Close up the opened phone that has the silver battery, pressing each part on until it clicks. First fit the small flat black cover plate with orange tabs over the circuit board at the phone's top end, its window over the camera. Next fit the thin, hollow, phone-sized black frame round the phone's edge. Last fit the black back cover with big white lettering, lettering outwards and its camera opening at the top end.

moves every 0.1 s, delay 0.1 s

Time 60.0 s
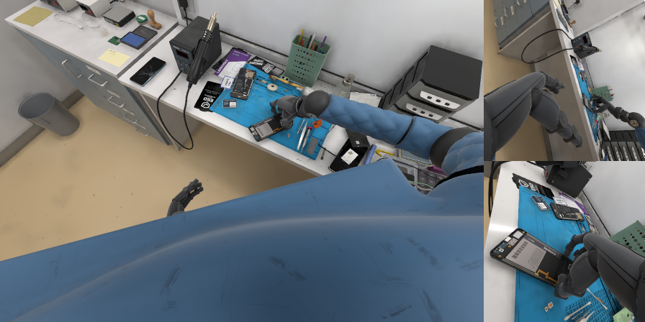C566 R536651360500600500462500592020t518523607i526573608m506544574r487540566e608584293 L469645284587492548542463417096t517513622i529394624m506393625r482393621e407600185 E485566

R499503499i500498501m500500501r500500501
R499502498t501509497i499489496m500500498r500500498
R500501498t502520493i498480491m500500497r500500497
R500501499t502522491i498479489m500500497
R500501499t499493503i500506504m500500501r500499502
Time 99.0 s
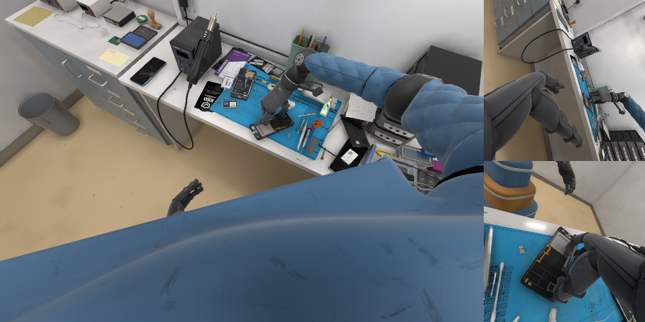C566 R531652363509600504411510455028t517516608i527576609m506544575r487540567e585574317 L469645284587492548542463417096t517513622i529394624m506393625r482393621e407600186 E485566

R500501501i500498501
Ri500499501
hold
hold
Ri500501501
Ri500502501
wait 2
R502500500i500502501
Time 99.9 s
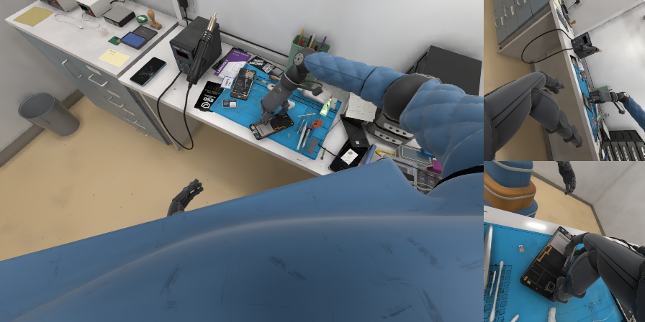C566 R530652364509600504411510455028t517516608i527576609m506544575r487540567e584575317 L469645284587492548542463417096t517513622i529394624m506393625r482393621e407600186 E485566

R502499499i500503501
R502498499e503496502
hold
R501497499
R500497499i500501500
R500496499
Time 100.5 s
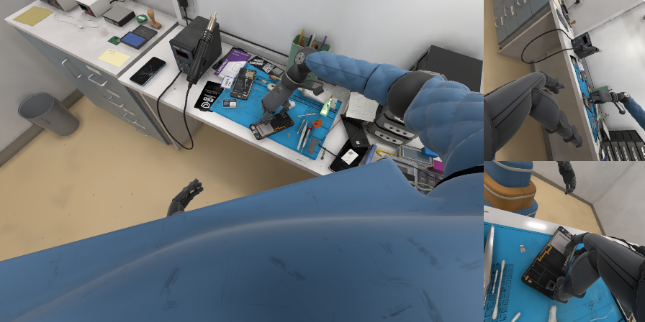C566 R532652361509599504411510456029t517516608i527579610m506544575r487540567e587574315 L470646282588492547541463417096t517513622i529394624m506393625r482393621e407601184 E485566

R500496499i500499500
Ri500499500
hold
R500498500i500499499
hold
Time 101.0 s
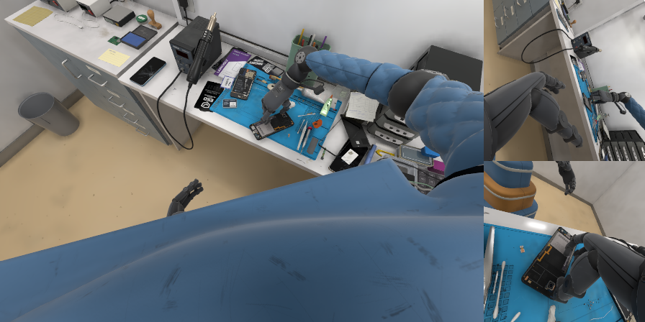C566 R532652361509599504411510456029t517516608i527578610m506544575r487540567e587574315 L470646282588492547541463417096t517513622i529394623m506393625r482393621e407601184 E485566

hold
Ri500499500
R501499498
hold
R502499497
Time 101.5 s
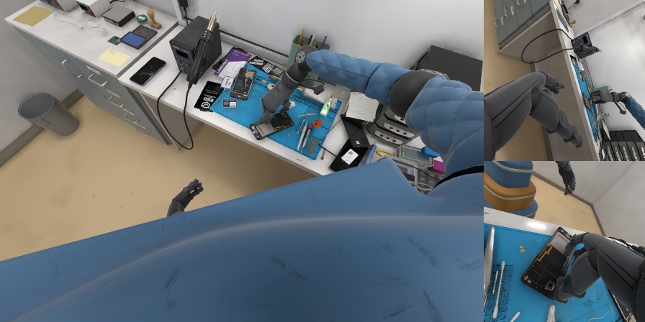C566 R533652361509599504411510456029t517516608i527578609m506544575r487540567e587574315 L470646282588492547541463417096t517513622i529394623m506393625r482393621e407601184 E485566

R502499496
R502499496i500498500
R502498496
R502498496
R502499496
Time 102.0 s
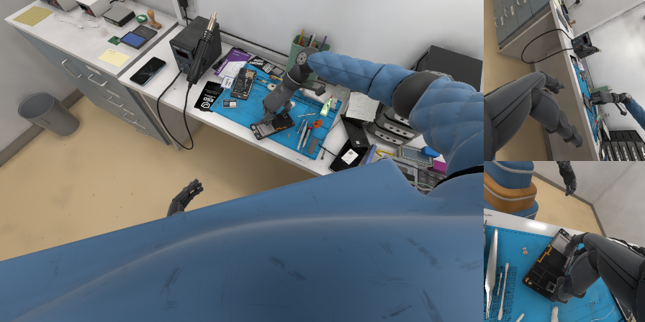C566 R533651359509599504411510456028t517516608i527577609m506544575r487540567e590574314 L470646282588492547541463417096t517513622i529394624m506393625r482393621e407601184 E485566

R502499497
Ri500499499
hold
hold
R501498499500500501500
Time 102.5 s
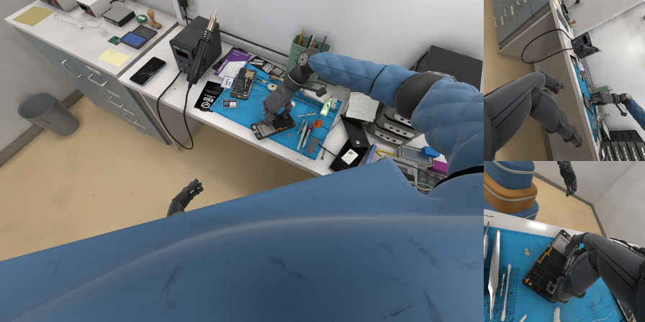C566 R534652359509599504411510456028t517516608i527577609m506544575r487540567e590574314 L470646282588492547541463417096t517513622i529394623m506393625r482393621e407601184 E485566

R501497499499500503500
R501496499498500504500i500500501
R502496500498500505500i500500501
R502496500498500506500
R502496500497500506500
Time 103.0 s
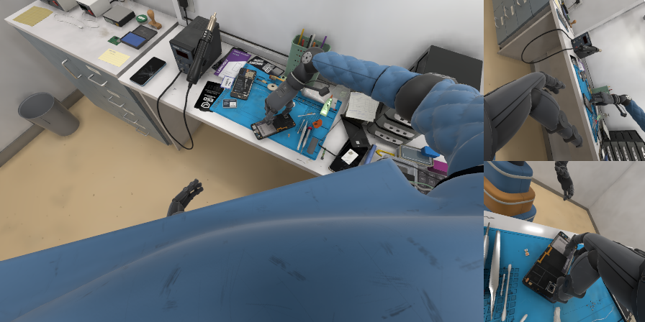C566 R534650359501600501410502456028t517516608i527577609m506544575r487540567e591575313 L470646282588492547541463417096t517513622i529394624m506393625r482393621e407601184 E485566

R501495500497500506500i500500499
R501496500497500506500
R502496500497500506500i500500499
R502496500497500506500
R501496499497500505500
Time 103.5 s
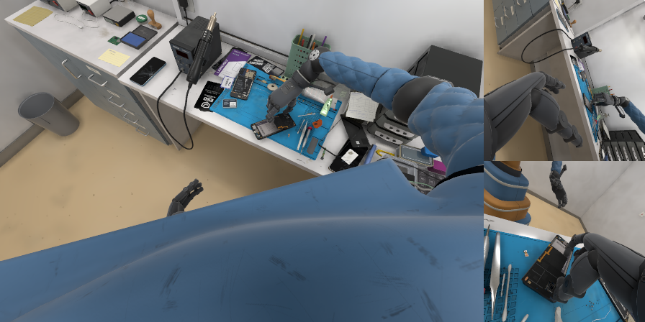C566 R535649359490599495411489457028t517516608i527577609m506544575r487540567e590576312 L470646282588492547541463417096t517513622i529394623m506393625r482393621e407601184 E485566

R501497499498500504500
hold
R500498499500500501500i500500501
hold
hold
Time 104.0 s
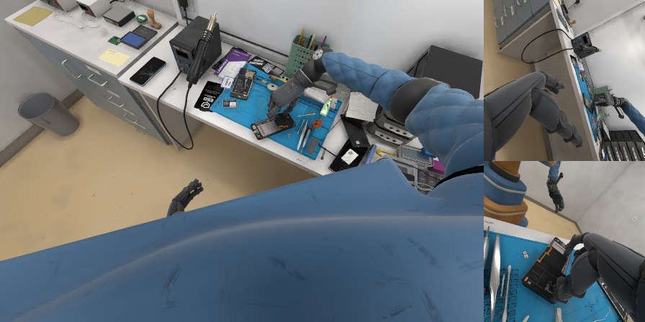C566 R535648359486599493411484457028t517516608i527578609m506544575r487540567e589577312 L470646282588492547541463417096t517513622i529394624m506393625r482393621e407601184 E485566

R500499499500499500500
R500499499500498500500
R500498498500496500500
R499498496500495500500
R499499496500496499500
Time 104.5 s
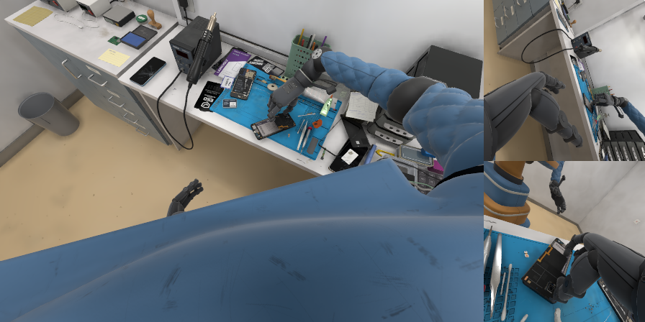C566 R535648359486599492414484452028t517516608i527577609m506544575r487540567e587577313 L470646282588492547541463417096t517513622i529394624m506393625r482393621e407601184 E485566

R499499496500496499500
R499498496500495500500
R499498496500495500500
R500499497500496500500
R500499497500497500500
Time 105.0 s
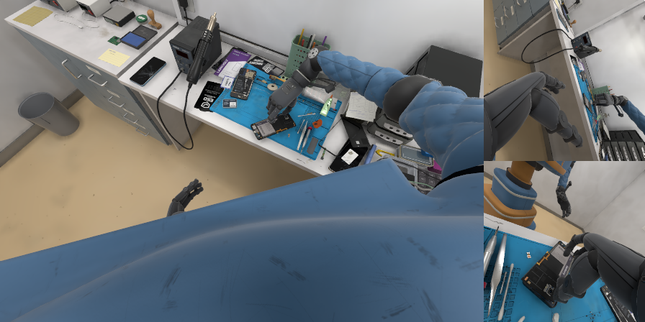C566 R534648357487599491418484445028t517516608i527577609m506544575r487540567e585577314 L470646282588492547541463417096t517513622i529394623m506393625r482393621e407601184 E485566

hold
hold
hold
R500497499500502500500t500497502i500503502
R500496499500505500500
R500496499500510499500i500502502
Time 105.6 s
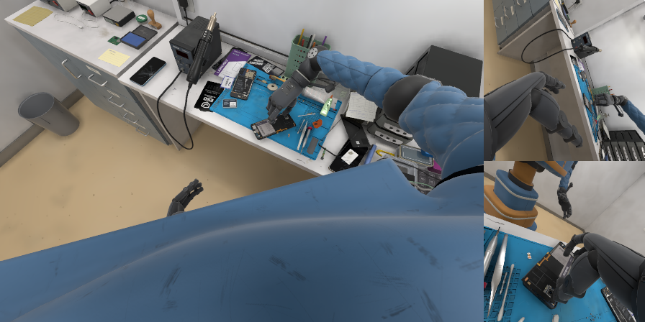C566 R534648357487599491417484447031t517514610i527580611m506544575r487540567e587577313 L470646282588492547541463417096t517513622i529394624m506393625r482393621e407601184 E485566

R500496499500513499500
R500496498500516499500
R500496499500518498500e521496491
R500496498499518498500
R500495499500518499500
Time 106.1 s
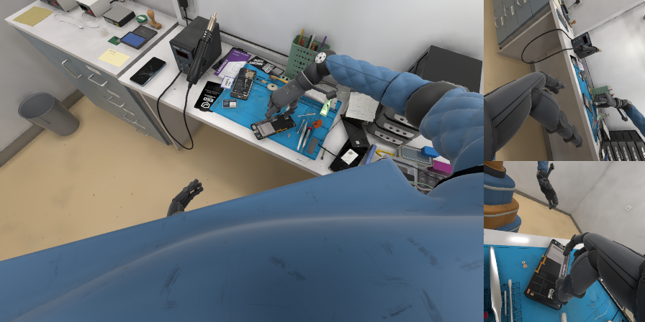C566 R534646357488599494404487475032t517513610i527580612m506544575r487540567e598576308 L470647282588492547541463417096t517513622i529394624m506393625r482393621e407601184 E485566

R501497498500518499500
R501496497500518499500
R501497497499518499500
R501498497499519498500
R502499496500519498500
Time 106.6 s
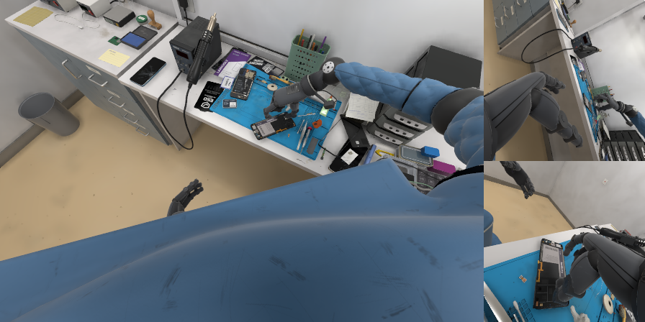C566 R533644359490599497401490509032t517513610i527580612m506544575r487540567e606572306 L469645284587492548542463417096t517513622i529394624m506393625r482393621e407600185 E485566

R502499496500518498500
R501499497500518499500
R501500497499518499500e509491497
R502500496499518498500
R501499497500519498500
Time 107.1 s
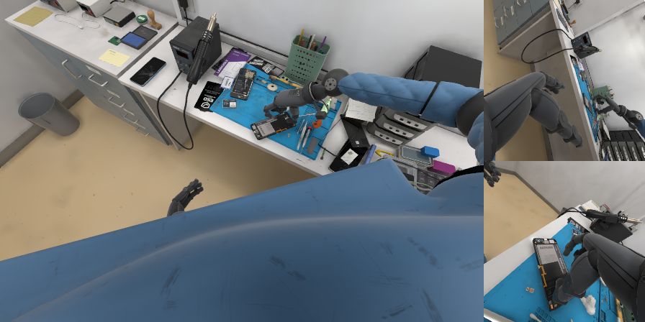C566 R534644357493600499409494542032t517513610i527580612m506544575r487540567e613568303 L469645284587492548542463417096t517513622i529394623m506393625r482393621e407600186 E485566

R501500496499519498500
R501500496499518498500
R501499498500519498500
R501500498500519498500
R501500497500519499500
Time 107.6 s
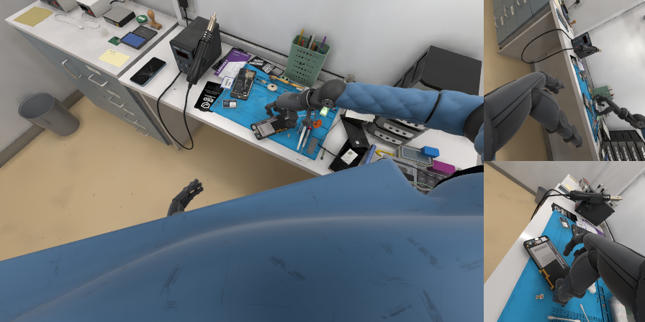C566 R535645356496600500432497573032t517513610i527580612m506544575r487540567e614571298 L469645284587492548542463417096t517513622i529394623m506393625r482393621e407600186 E485566

R501500497500519499500
R501500497500518498500
R501500498499518498500
R501500498499516498500
R501499497500513498500
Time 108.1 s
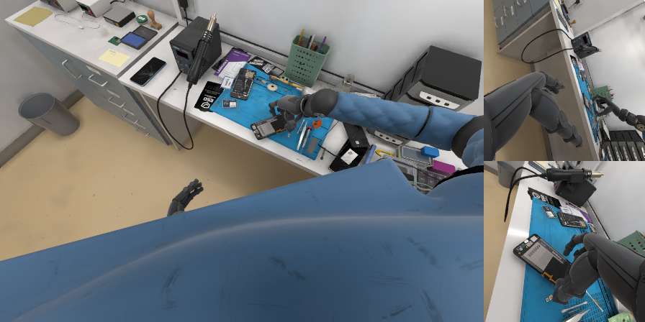C566 R536646355499600500457500590032t517513610i527580612m506544575r487540567e612578295 L469645284587492548542463417096t517513622i529394624m506393625r482393621e407600186 E485566

R501499498501509499500
R500500498500506500500
hold
R500498499500501499500
hold
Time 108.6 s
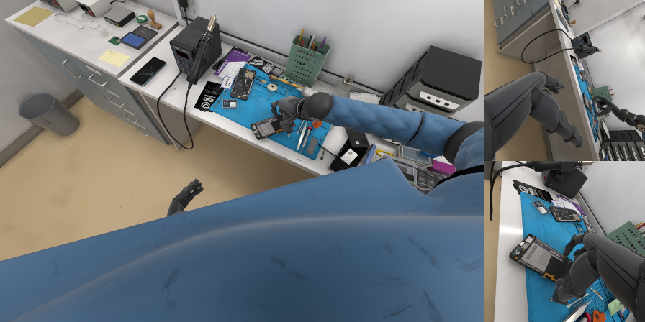C566 R536646355500600500466500594032t517513610i527580612m506544575r487540567e611580294 L469645284587492548542463417096t517513622i529394623m506393625r482393621e407600186 E485566

hold
R500499499
hold
R500500499
R500503500502501501500
R499506501503502502500
R499507500503501501500
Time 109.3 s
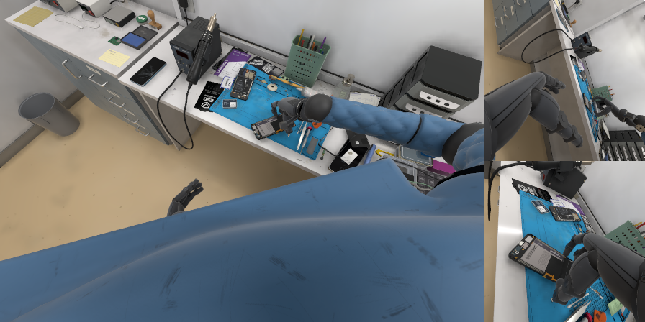C566 R536648355499600502468498595032t517513610i527580612m506544575r487540567e611582293 L469645284587492548542463417096t517513622i529394624m506393625r482393621e407600186 E485566

R499507499
R500506499
R501505499
R500504499
R500503499
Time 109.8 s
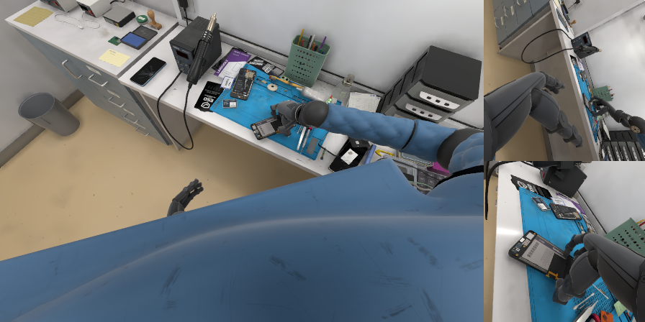C566 R536652355499600503468496595032t517513610i527580612m506544575r487540567e610583292 L469645284587492548542463417096t517513622i529394624m506393625r482393621e407600186 E485566

R500502499
R500501499
R501501498
R501501497
R501501496
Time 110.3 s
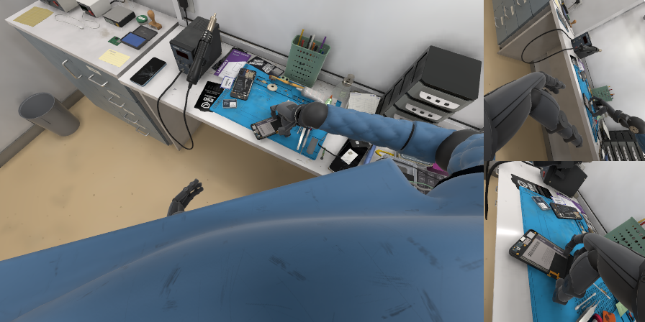C566 R536652355498600504468496595033t517513610i527580611m506544575r487540567e610584291 L469645284587492548542463417096t517513622i529394624m506393625r482393621e407600186 E485566

R502501496
R502501496
hold
hold
R501502498498500499500t501502498i500496498
Rt500505498i499494498
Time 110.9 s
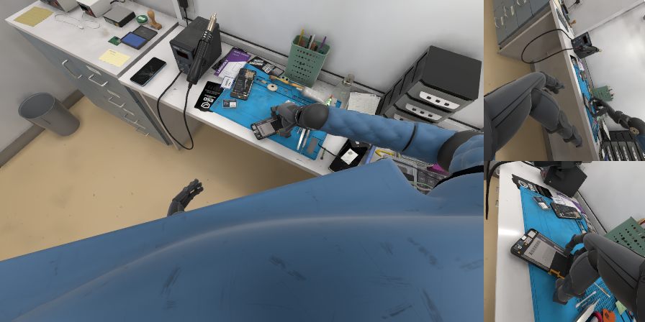C566 R536652355499600503468496595032t517513610i527580611m506544575r487540567e610583291 L469645284587492548542463417096t517513622i529394624m506393625r482393621e407600186 E485566

hold
R500502499t500504499i500496500
Rt500501499i500499499
Rt501503499i500497499m500500499r500500499
Rt501504499i500496499m500500497r500500497
hold
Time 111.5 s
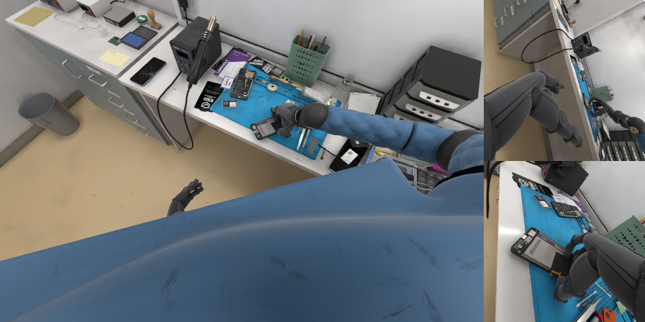C566 R536653355499600503468497595027t517517607i527576608m506544574r487540566e610584292 L469645284587492548542463417096t517513622i529394623m506393625r482393621e407600186 E485566

Rm500500497r500500497
Rm500500497r500500497
hold
Rm500500497r500500497
hold
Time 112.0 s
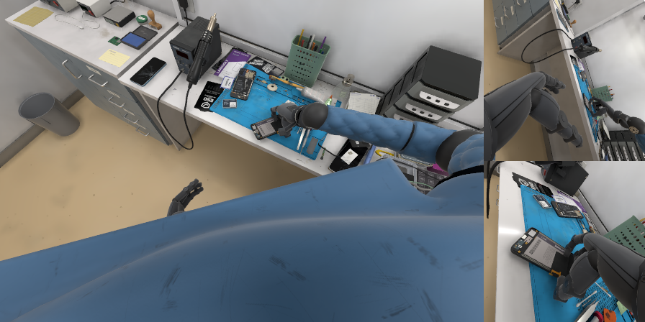C566 R536653355499600503468497595026t517517607i527576608m506544568r487540560e610584291 L469645284587492548542463417096t517513622i529394624m506393625r482393621e407600186 E485566

Rm500500497r500501498
hold
R500499498
R500498498
R500497499
R501496499
R500494500
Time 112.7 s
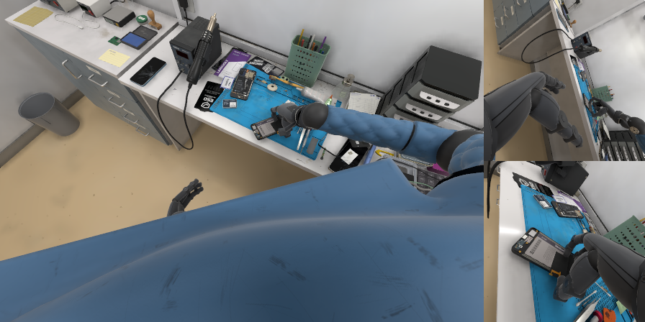C566 R536652354499600502468498595026t517518607i527575609m506544566r487541559e610583291 L469645284587492548542463417096t517513622i529394624m506393625r482393621e407600186 E485566

R500493499t500505500i499495499m500501499r500501499
R500491499
R500491499m500501498r500501498
R500494500
hold
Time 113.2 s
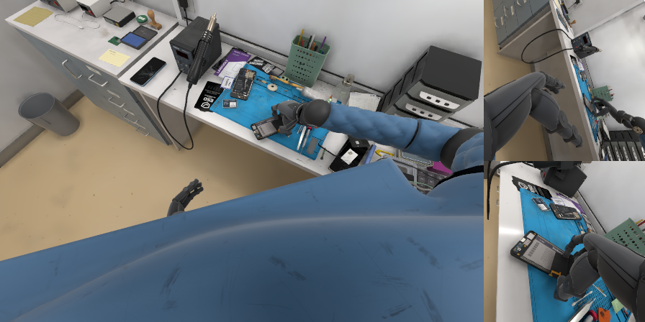C566 R536649354499600502468498595025t517518608i527575609m506545565r487542558e611582292 L469645284587492548542463417096t517513622i529394624m506393625r482393621e407600186 E485566

hold
R500491499
R500481499
R500473499
R500469499e507486508
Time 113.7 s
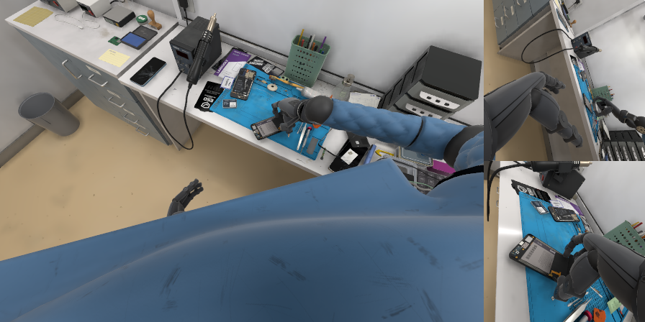C566 R536642354499600502468497595025t517518608i527575609m506545564r486542557e613580293 L469645284587492548542463417096t517513622i529394623m506393625r482393621e407600186 E485566

R500473499
R500481499
R499490499
R500496500
hold
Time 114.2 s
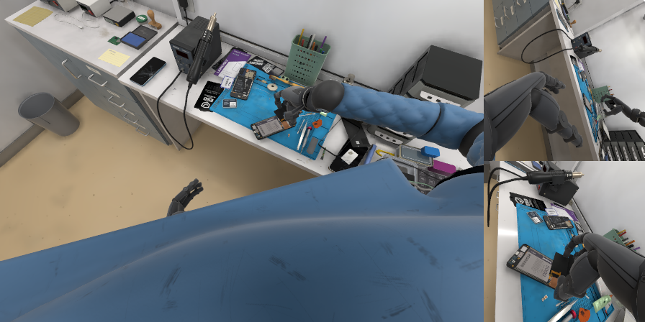C566 R536633354499600502468498595025t517518608i527575609m506545564r486542557e614575295 L469645284587492548542463417096t517513622i529394623m506393625r482393621e407600185 E485566

hold
hold
R499506500499501500500
R499514501499502501500
R498522502498503502500
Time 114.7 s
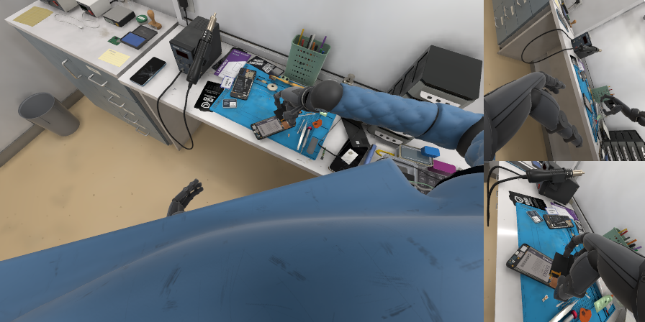C566 R536638355498600501470499595025t517518608i527575609m506545564r486542557e613577294 L469645284587492548542463417096t517513622i529394624m506393625r482393621e407600185 E485566

R498527502498504502500
R498525501498504501500
R499519501499503501500
R499512500499502501500
R500508499
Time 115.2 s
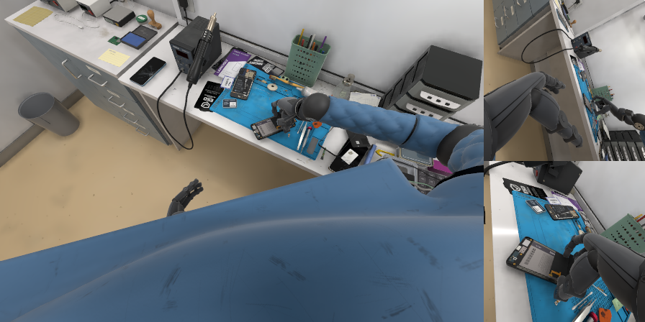C566 R535649356496600498475501597025t517518608i527575609m506545564r486542557e609583293 L469645284587492548542463417096t517513622i529394624m506393625r482393621e407600185 E485566

R500505499
R500504499500500501500
R500502500
hold
R500498499
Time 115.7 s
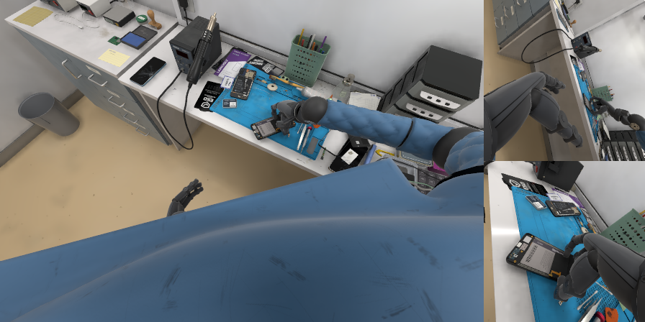C566 R535651356495600497475501597025t517518608i527575609m506545564r486542557e609584293 L469645284587492548542463417096t517513622i529394624m506393625r482393621e407600185 E485566

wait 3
R500500499500501500500
hold
R500500499
R500500499
R500500499
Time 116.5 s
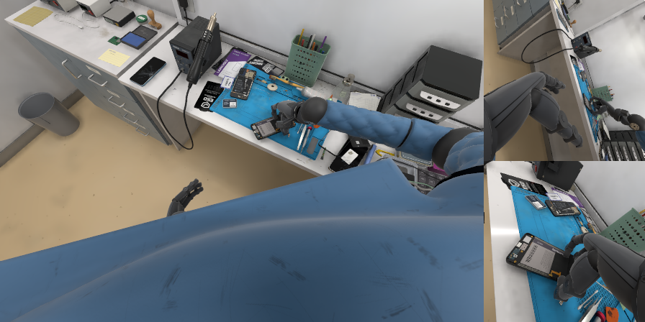C566 R535652356495600497476501597025t517518608i527575609m506545564r486542557e608584293 L469645284587492548542463417096t517513622i529394623m506393625r482393621e407600185 E485566

hold
hold
R500499498
R501499498501500500500
R501499498
hold
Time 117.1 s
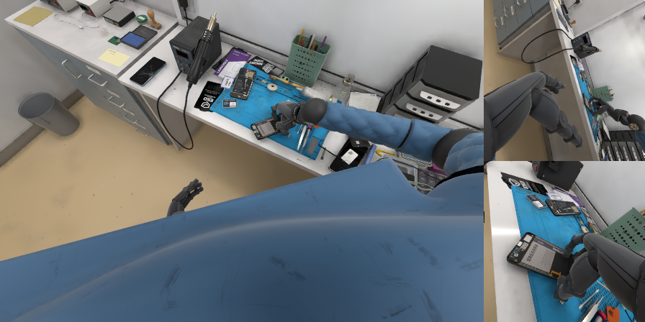C566 R536652355495600498476501597025t517518608i527575609m506545564r486542557e609584292 L469645284587492548542463417096t517513622i529394624m506393625r482393621e407600185 E485566

R500499499
hold
R500499499501500500500
hold
hold
hold
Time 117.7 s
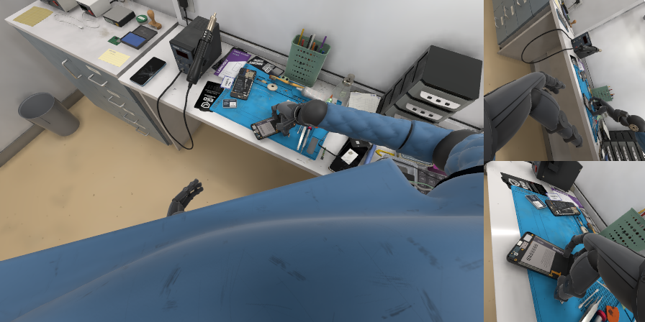C566 R536652355495600499476500597025t516518608i527575609m506545564r486542557e609584292 L469645284587492548542463417096t517513622i529394624m506393625r482393621e407600185 E485566

R499500500
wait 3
Rt501504499
R500499499t501501499i500498499m500499504r500499503
Rt501498500i500501500m500500506r500497507
Rt501497500i500502500m500498508r500499506
Ri500503500m500499508r500500506
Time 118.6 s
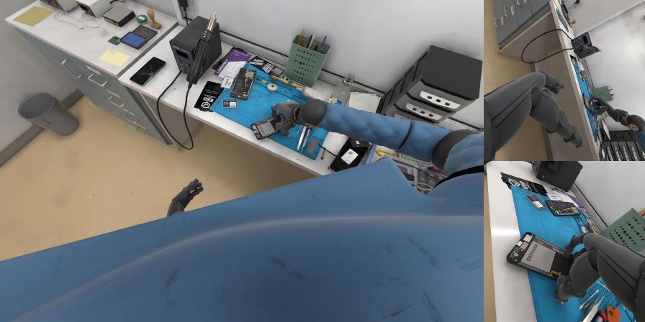C566 R535652356495600499476500597026t517517608i527575609m506544569r487540562e609584292 L469645284587492548542463417096t517513622i529394623m506393625r482393621e407600185 E485566

Rr500500504
Ri500503500
Rt500499500
hold
hold
R500498500498500499500
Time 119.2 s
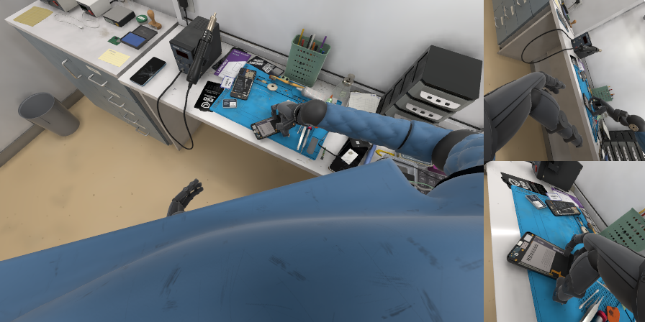C566 R535652355495600499476500597029t517515608i527578609m506543575r487540567e609584292 L469645284587492548542463417096t517513622i529394624m506393625r482393621e407600185 E485566

R500498500495500498500
R500499499495500498500i500500501
R500499499495500498500t500501500
R500500499i500499501
R500501500
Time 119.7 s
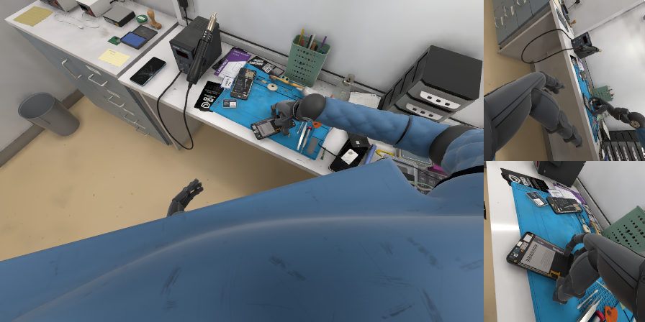C566 R535652356498600491476508597029t517515608i527578609m506543575r487540567e607584295 L469645284587492548542463417096t517513622i529394624m506393625r482393621e407600185 E485566

R499501501
R499501501
R499500501
R499500501
R499498501501500500500
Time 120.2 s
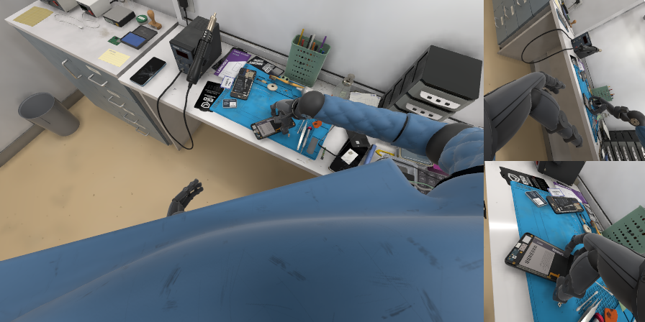C566 R535652357498600491476508597027t518516608i527575609m506543575r487540567e606584296 L469645284587492548542463417096t517513622i529394624m506393625r482393621e407600186 E485566

R500496500502500501500i500503501
R500494499503500501500
R500493499503500501500i500501500
R500494499502500501500i500499499
R500497499
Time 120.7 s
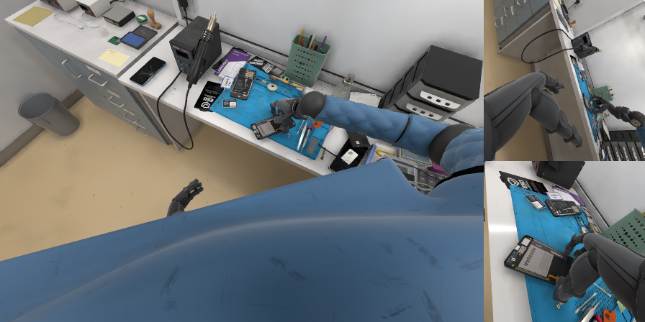C566 R535650357497600495476504597028t518516608i527578610m506543575r487540567e607583294 L469645284587492548542463417096t517513622i529394624m506393625r482393621e407600185 E485566

hold
hold
R504499502502498499500t500505500i500495500
R508499504503496498500
R509499505503496498500t500505500
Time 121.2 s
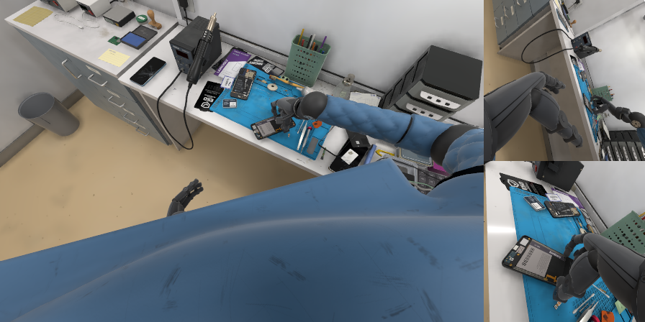C566 R536650358498600497473502596023t518519608i526574609m506543575r487540567e609583294 L469645284587492548542463417096t517513622i529394623m506393625r482393621e407600185 E485566

R508498505503496498500t500503500i500496501
R505498503
R502499500t500502500i500498500e501496502
R500500499t500502499i500495498m500500499r500500499
R500502499t500499500i500500499r500501500
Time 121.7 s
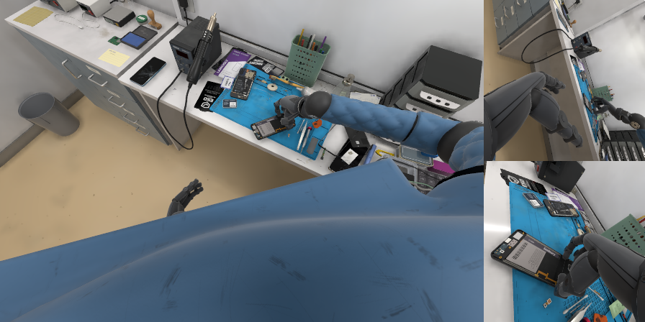C566 R539650360500600500470500595016t518523608i526568608m506543575r487540566e610581295 L469645284587492548542463417096t517513622i529394623m506393625r482393621e407600186 E485566

R500504499t500501499i500498499r500500499
R500504499t499500500i500502501r500500501
R500503499
R500502499
hold
